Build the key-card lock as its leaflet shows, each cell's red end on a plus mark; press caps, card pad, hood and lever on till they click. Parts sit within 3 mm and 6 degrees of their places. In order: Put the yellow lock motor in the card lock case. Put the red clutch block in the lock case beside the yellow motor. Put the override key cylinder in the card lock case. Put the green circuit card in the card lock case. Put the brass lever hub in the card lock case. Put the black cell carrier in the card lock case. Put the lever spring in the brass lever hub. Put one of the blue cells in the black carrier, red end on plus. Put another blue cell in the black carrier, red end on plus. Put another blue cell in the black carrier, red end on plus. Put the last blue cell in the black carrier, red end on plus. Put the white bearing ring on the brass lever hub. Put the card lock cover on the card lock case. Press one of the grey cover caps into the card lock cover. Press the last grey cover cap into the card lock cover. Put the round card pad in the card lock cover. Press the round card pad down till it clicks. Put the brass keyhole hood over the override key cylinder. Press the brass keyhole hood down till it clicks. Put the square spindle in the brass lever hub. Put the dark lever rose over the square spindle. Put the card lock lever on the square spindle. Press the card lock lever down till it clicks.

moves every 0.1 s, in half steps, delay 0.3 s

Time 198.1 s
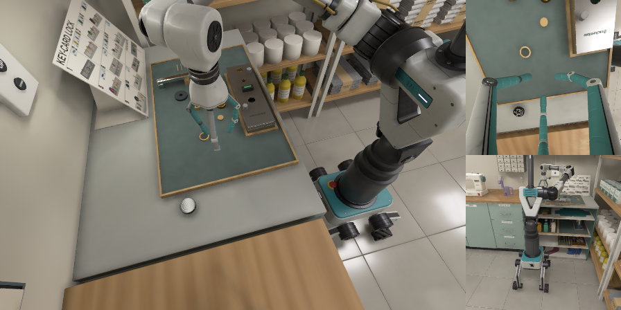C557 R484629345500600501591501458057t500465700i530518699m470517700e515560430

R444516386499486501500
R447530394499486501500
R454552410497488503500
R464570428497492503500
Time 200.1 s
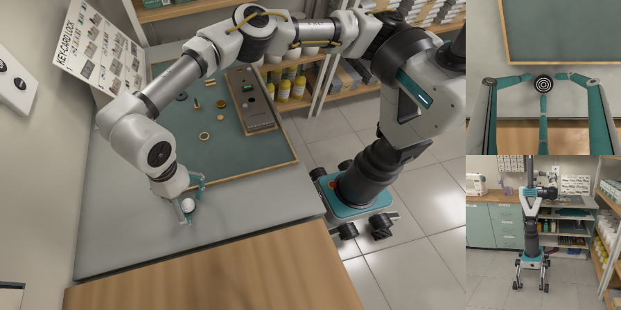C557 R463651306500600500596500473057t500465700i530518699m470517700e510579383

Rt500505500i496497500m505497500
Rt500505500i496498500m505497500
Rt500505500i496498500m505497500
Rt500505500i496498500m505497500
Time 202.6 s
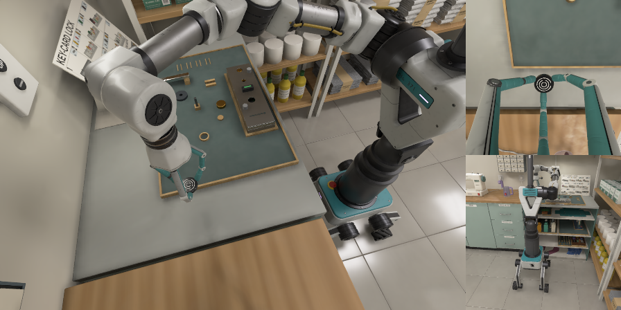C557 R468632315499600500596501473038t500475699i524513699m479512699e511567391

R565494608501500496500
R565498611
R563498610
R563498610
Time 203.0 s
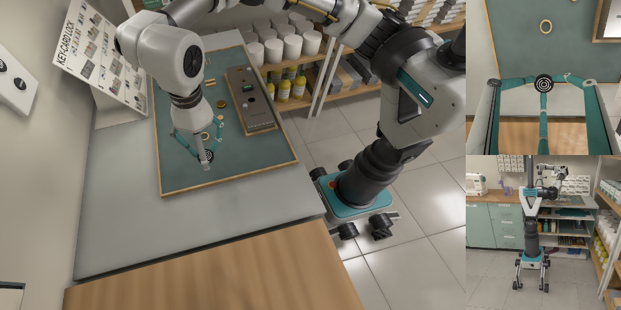C557 R479629334499600499596501473038t500475699i524513699m479512699e512562414

R565496608
R565498608e542510611
R565498608e548512608
R563502607i484492495
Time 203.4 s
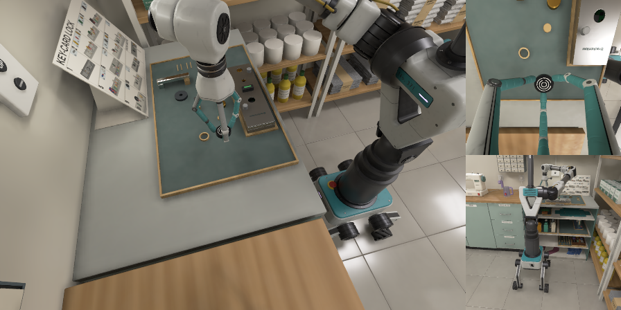C557 R490629354500600499596500473038t500475699i524513699m479512699e516562436

R562504606
R559514600
R552522590
R542528566
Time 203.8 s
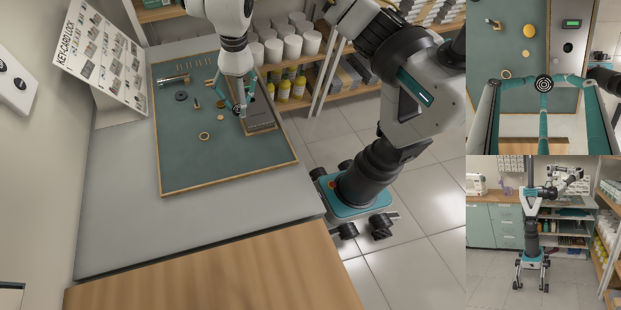C557 R501629374500600499596500473038t500475699i523513699m479512699e524564457

R527530541
R514522517
hold
R503500500501500499500
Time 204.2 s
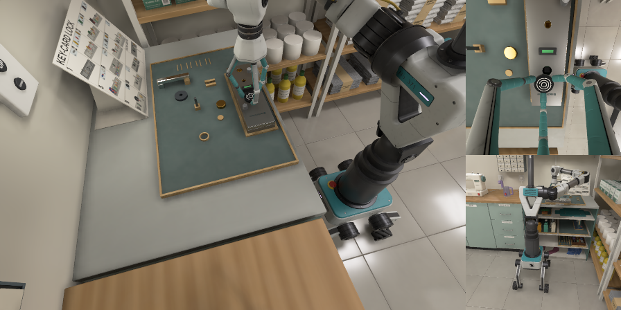C557 R509633389500600499596500473038t500475699i523514699m479512699e534570473

Rt500509498i486491495m515493495
hold
hold
R501502504
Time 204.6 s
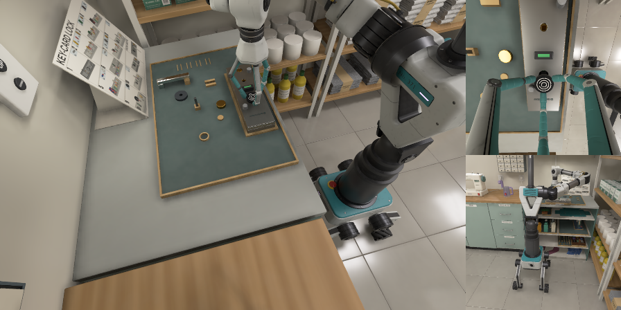C557 R510636391501600500596499473038t500475699i523514699m479512699e535572475

R500504511
R499508516i485493496
R499506516
R499506510
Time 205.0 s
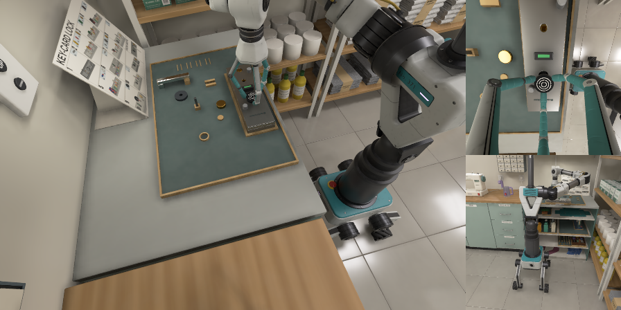C557 R510636391501600500596499473038t500475699i524513699m479512699e535573475

hold
R501502499
R501502499
R503504497
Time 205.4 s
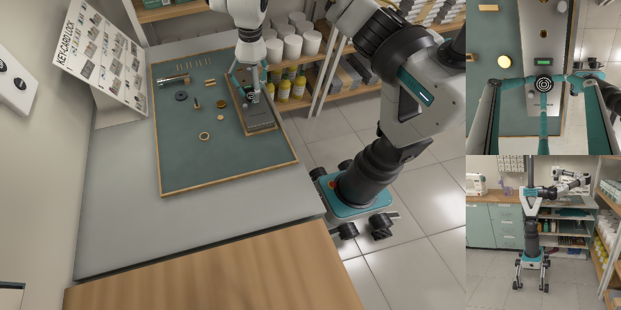C557 R509638394501600500596499473038t500475699i524513699m479512699e536574477

R503504500
hold
R501500499
hold
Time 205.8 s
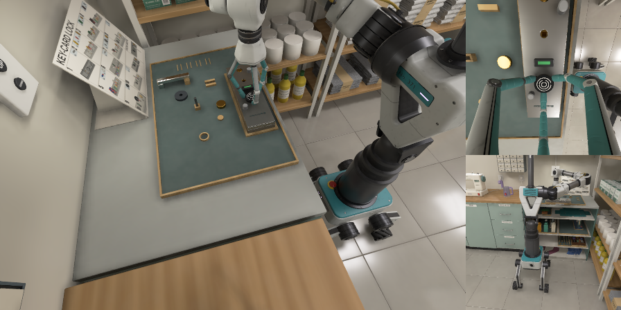C557 R509638394501600500596499473038t500475699i524513699m479512699e536575477

hold
hold
Rt500507499i488494497m511494497
Rt500502499i496498499m504498499
Rt500499500i501500500m499500500
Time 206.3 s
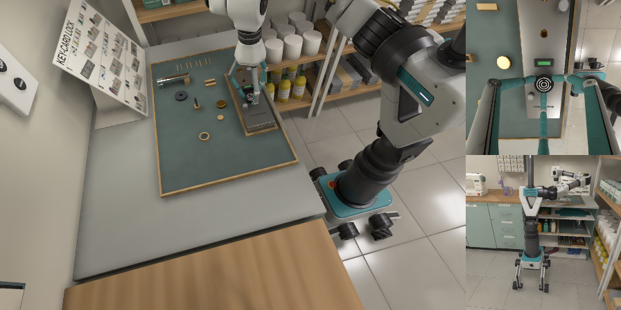C557 R509639394501600500596499473038t500475699i524513699m479513699e536575477

Rt500499500i501501500m499501500
Rt500498500i501501500m499501500
Rt500498500i502501500m498501500
Rt500497500i502501500m498501500
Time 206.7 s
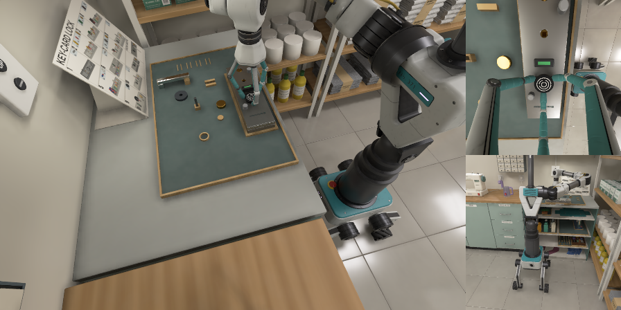C557 R509639394501600500596499473041t500474699i525514699m478513699e536575477

Rm497502500
R504496499t500498500m497502500
R506484500m498501500
R504474501500498503500t500502500i498499500m503498500
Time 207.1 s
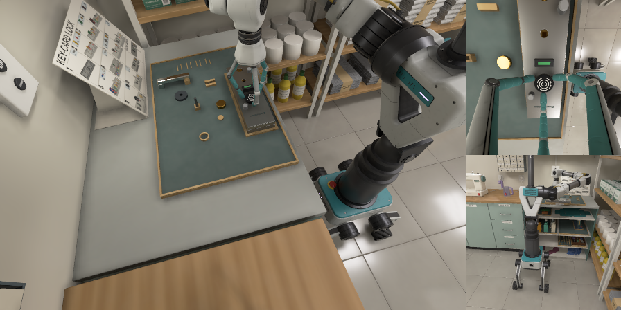C557 R509639394501600500596499473046t500471699i527515699m476514699e536575477

R504476501t500508500i493496500m508495500
Rt500511500i490495500m510494500
R503494497t500511500i490495500m509495500
Rt500504500i496498500m504497500
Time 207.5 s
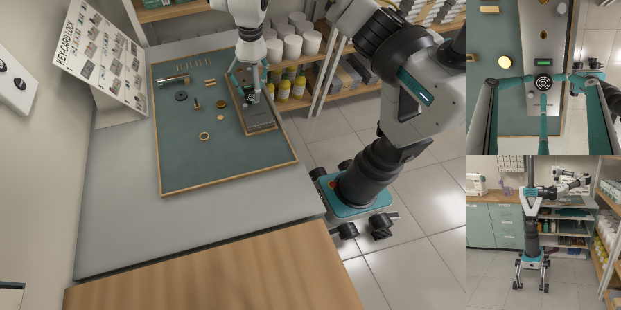C557 R509636394500600500597500474046t500471699i526515699m475515700e536575478

Rt500503500i497498500m502498500
Rt500506498i492495497m508495497
Rt500501500i499499500m501500500
Rt500504499i494496498m507496498
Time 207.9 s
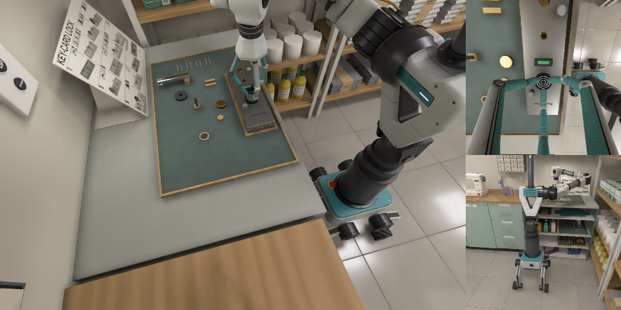C557 R510636394500600500597500474023t500482699i516510699m485509700e537574478

R503504500t500497502i503502502m496502502e507500507
R503510500t500498501m497502501
R501512499
R503512497
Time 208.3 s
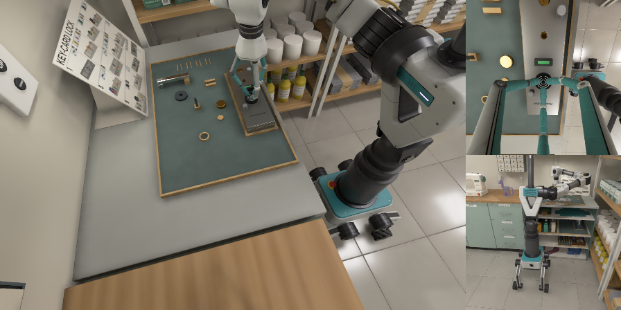C557 R510636394500600500597500474012t500487698i511506698m490505698e537574478

R503514497
R501518499m498501501
hold
R501518499t500499501i501501501
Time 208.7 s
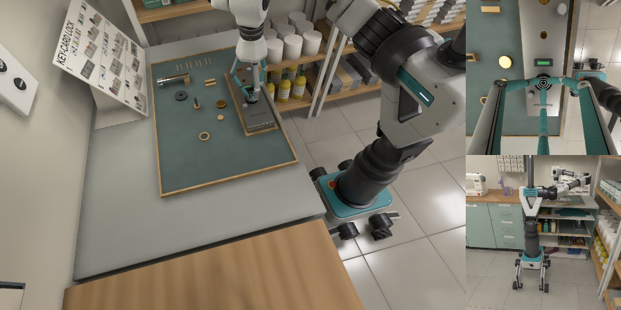C557 R510637394500600500597500474018t500484699i514508699m487507699e537574478

Ri500500501m500500501
Rt500505499i493496498m507496498
Rt500510496i487493495m513492495
R501514499t500512496i484491494m516491494
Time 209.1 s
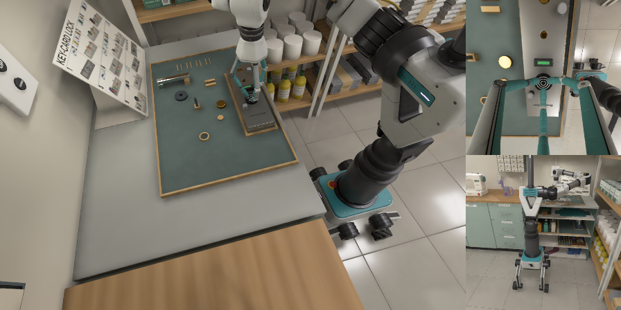C557 R510637394500600500597500474018t500484699i514508699m487507699e537574478

R504494499t500503499i496498498m503498498
R503472500t500488503i511507503m488508503
R476456504500496500500t500480504i519512504m480513504
R445452508500490500500t500483503i518511504m481511504
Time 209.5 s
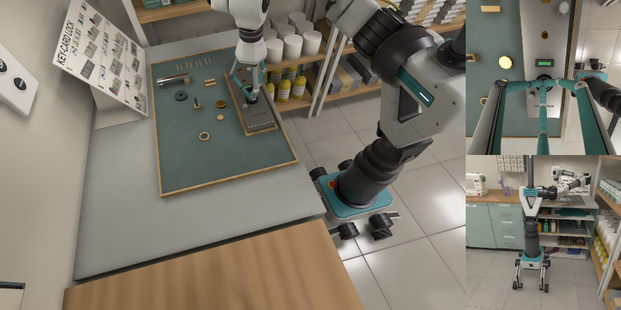C557 R509638394499600500597501474000t500491695i505502695m496501695e537574478

R410470512500482500500
R390494515500478500500e477502478
R395528515500480500500m499501500e479508482
R414554513501484501500
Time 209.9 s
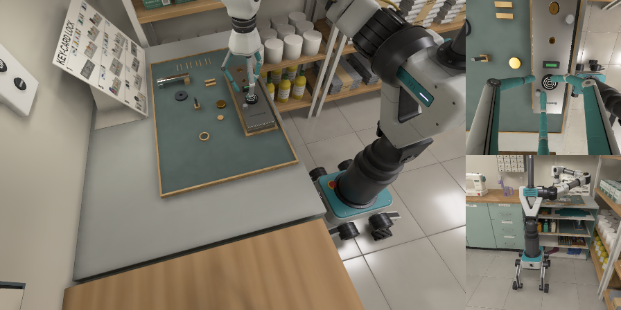C557 R503631395500600500597500478042t500472700i523513699m476513700e536573477

R448564508500490503500
R475558503
R493536501
hold
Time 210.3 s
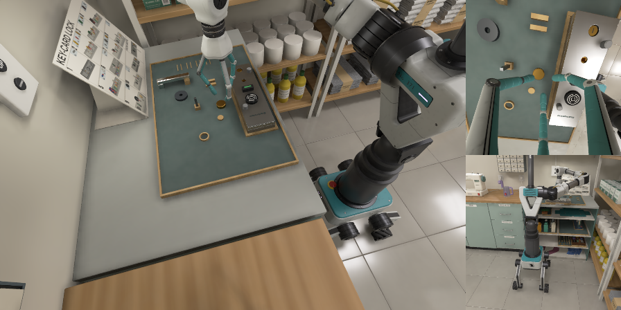C557 R485637398501600500599499489046t500471700i525514700m474515700e532574473

hold
R503498497
hold
R503500497
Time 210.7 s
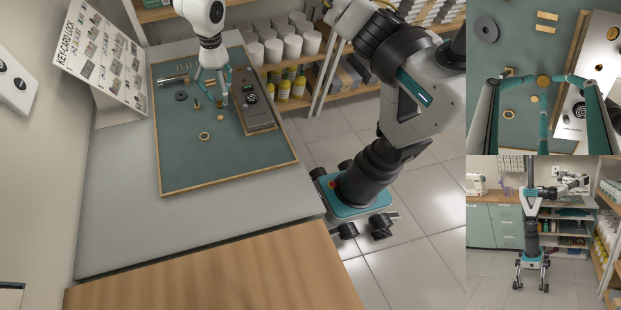C557 R483644398500600500600500490046t500471700i525514700m474515700e531577473

R503508497
R503518497
R503522497
R501520499
hold
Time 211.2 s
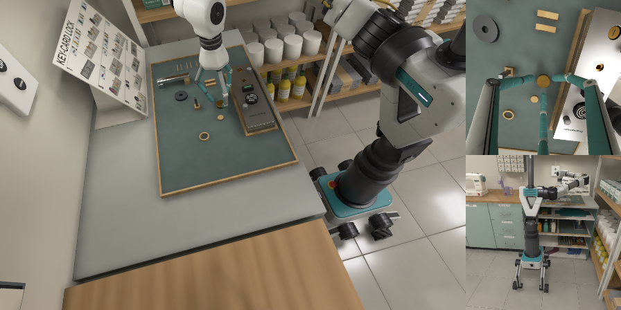C557 R483645398500600500600500490046t500471700i525514700m474515700e531577473

R503504500
hold
Rt500503500i497498500m503498500
Rt500505500i495497500m505497500
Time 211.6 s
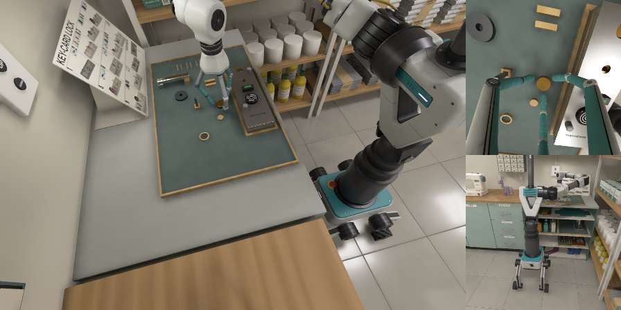C557 R483648398500600500600500490046t500471700i525514700m474515700e531578473

Rt500505500
Rt500505500i495497500m505497500
Rt500505500i495497500m505497500
Rt500505500i495497500m505497500
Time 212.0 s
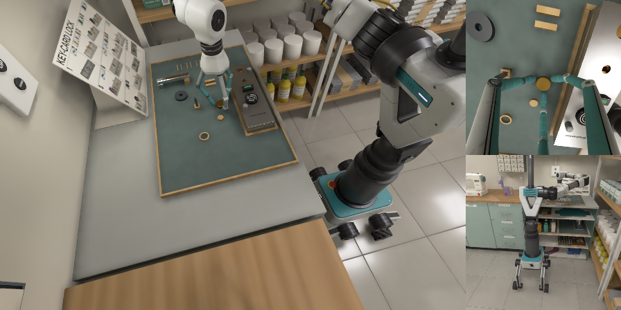C557 R483648398500600500600500490037t500475700i521512700m478513700e531579473

Rt500503499i496498499m504498499
Rt500507497i491495496m509495496
Rt500511496i486491494m514492494
Ri485491495m515492495
R503496497m514492495
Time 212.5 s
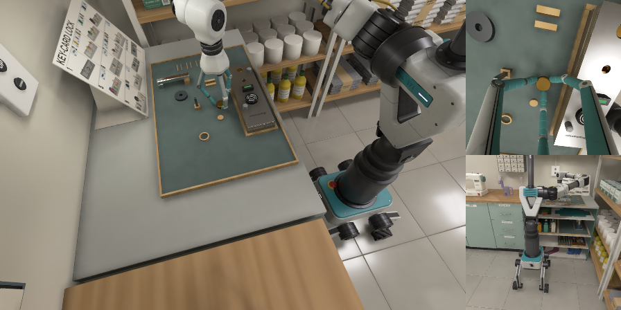C557 R483648398500600500600500490031t500478700i519511700m481511700e531578473

R503488497i485492495
R503480497
R503472500
R503468500
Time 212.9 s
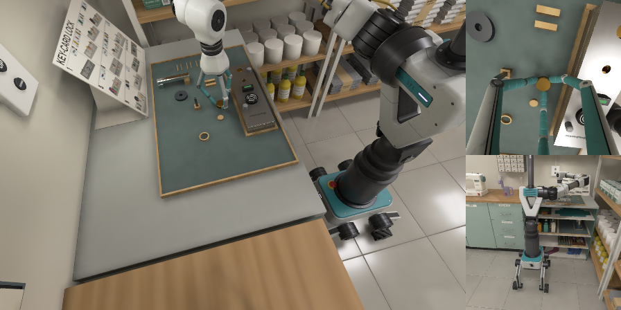C557 R483648398500600500600500490029t500479699i518510700m482511699e531579473

R501474499
hold
hold
hold
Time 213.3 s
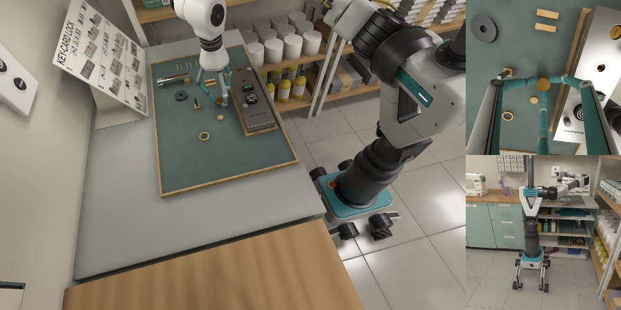C557 R483645398500600500600500490029t500479699i518510700m482511699e531577473

R506480503i485493495m513491496
R509464508500506500500
R517450528500516500500
R526450548500528497500e534498534
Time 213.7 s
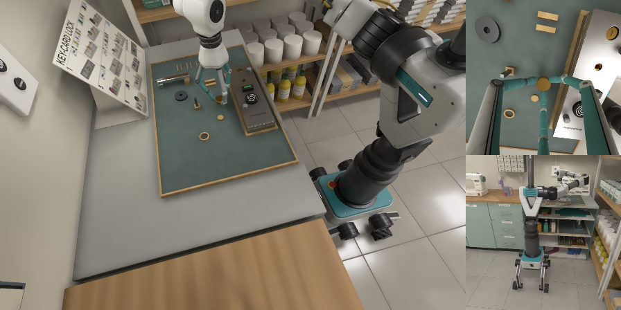C557 R483643398500600500600500490029t500479699i518510700m482511699e531577473

R532460565500536497500e546504545
R537474570500540497500
R537486570500542497500
R536492572501542496500
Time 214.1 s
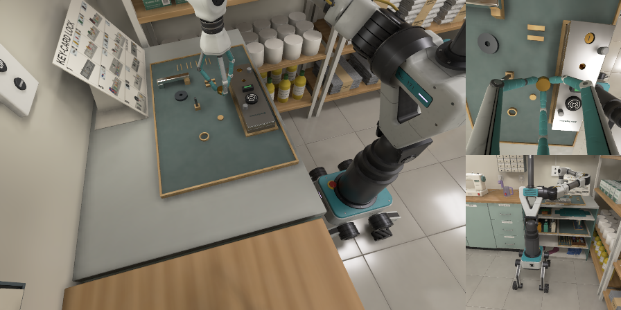C557 R485635404501600499598499479029t500479699i517511699m481510699e534576476

R536496572501542496500
R536500572501542496500i486491495m515492495
R536506572501542496500
R535512568501540496500
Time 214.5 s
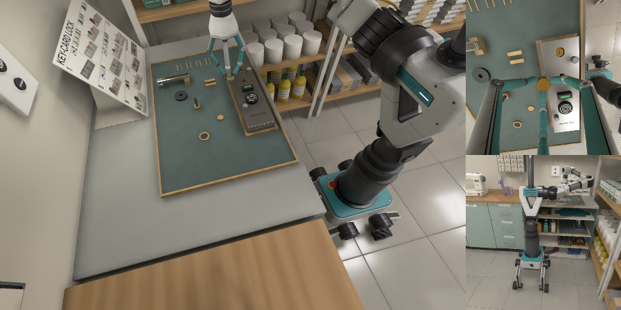C557 R492633417502600499589498455029t500479699i517511699m481510699e543579485

R527522552500530497500
R520526534501520499500
R511520514501510499500
hold
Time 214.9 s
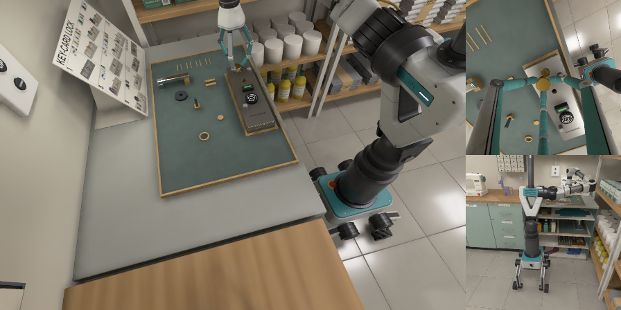C557 R498635430504600498575496434029t500479699i518510699m482511699e553586493

hold
hold
R503498500t500513496i482490493m517489493
R503502500497500503500
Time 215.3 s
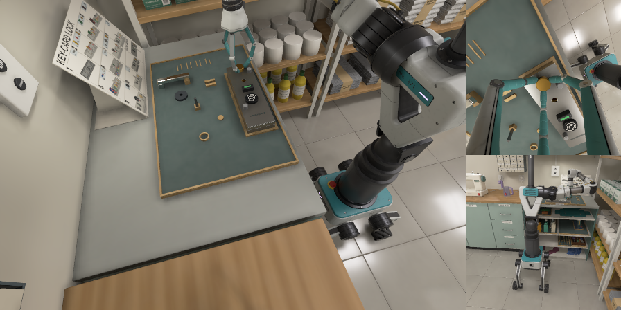C557 R499638433505600498570495429029t500479699i518510699m482511699e557589495

Rt500504499i494497498m506496498
Rt500499500i501500500m500501500
Rt500498500i501501500m499501500
Rt500498500i502501500m498501500
Rt500498500i502501500m498501500
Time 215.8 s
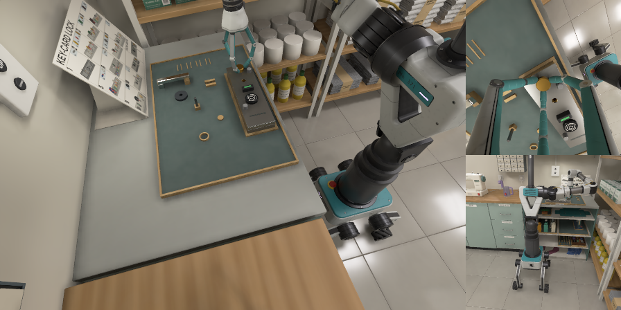C557 R499639434504600497570495429029t500479699i518510699m482510699e558590496

Rt500497500i503502500m497502500
Ri503502500m497502500
Rt500498500
hold
R503494497t500499501
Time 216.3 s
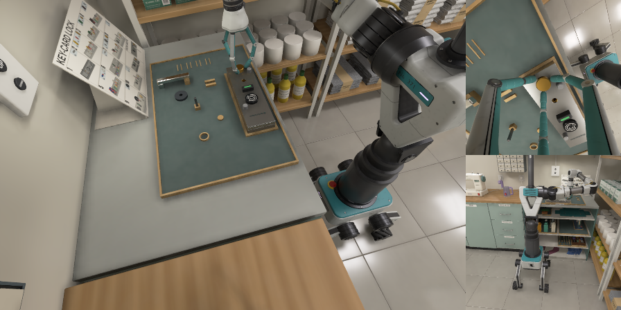C557 R499639434503600497570495429038t500475699i522513700m478513699e558590496

R503486497
R503476497501500501500
R504476499504500504500
R504480499507500507500
R503488497
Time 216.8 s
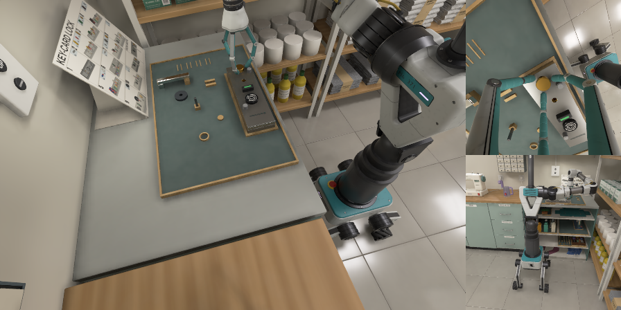C557 R499638433503600497570495429041t500473700i523513700m477514699e558590496

hold
hold
Rt500504500i498499500m502498500
Rt500509500i493496500m507496500
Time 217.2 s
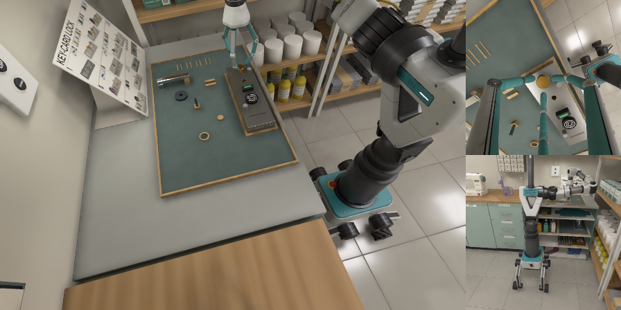C557 R499635434500600500570499429042t500473700i523513700m477514699e557589495

Rt500513500i490494500m510494500
Rt500507500i490494500m510494500
Rt500506500i495497500m504497500
Ri496498500m504498500
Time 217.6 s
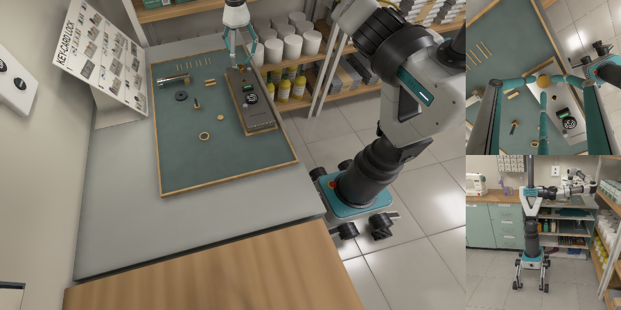C557 R499635434500600500570500429034t500478700i521512700m479512699e557589495

Rt500508497i492496497m508496497
Rt500501500i498499500m502499500
R503498497
R503504497t500497501
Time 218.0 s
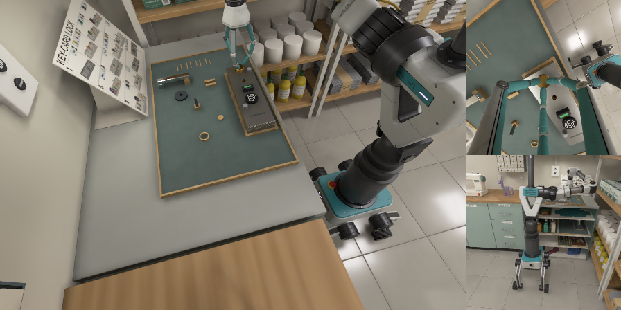C557 R499635434500600500570500429014t500488700i512507700m488507699e557589495

R504510499
R504514499
R504512499
R501516499
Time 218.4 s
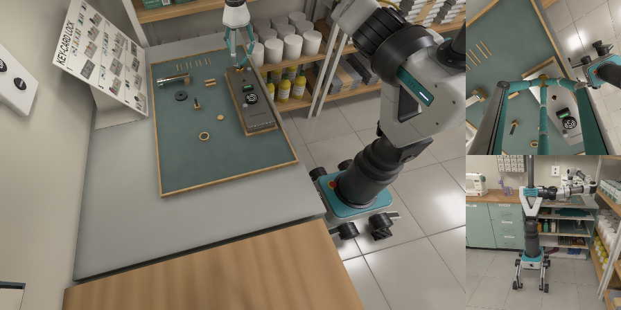C557 R499635433500600500570500429009t500489700i509505699m491506699e557589495

R501520499i501501501
R501520499
Rt500503499i496498499m505498499
Rt500510496i487493495m513493495
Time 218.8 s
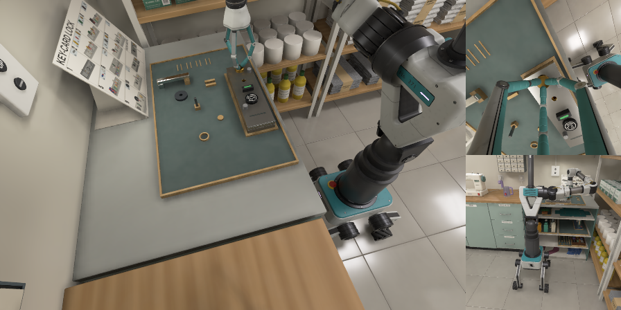C557 R499636433500600500570500429010t500488699i509505699m490505699e557589496

Rt500517494i479488491m521488491
Rt500521491i472485486m529484486
R504512504t500514495i480489491m520488491
R503502503t500509497i486492494m515492494
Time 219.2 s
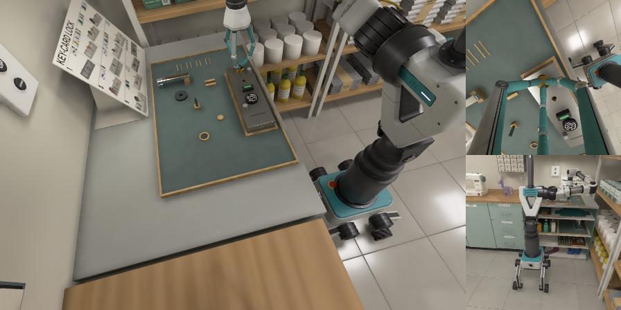C557 R499637433500600500570500429005t500491698i508503697m491504698e557590496

R504494501t500507498i488493495m512493495
R504492501t500500499i496497498m505497498
Rt500488502i509505502m492505502
Rt500480503i518511503m482511503
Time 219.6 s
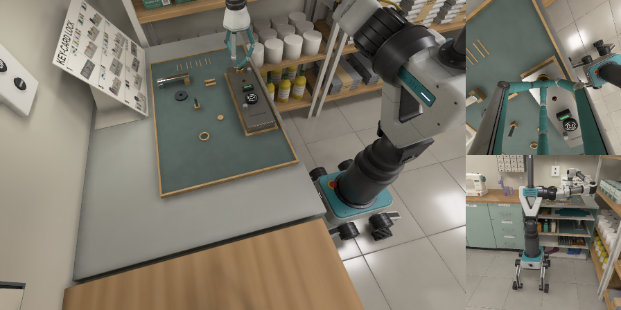C557 R499637433500600500570500429000t500495696i503502696m495502696e557590496

Rt500482503i518512503m482511503
hold
R503496497
hold
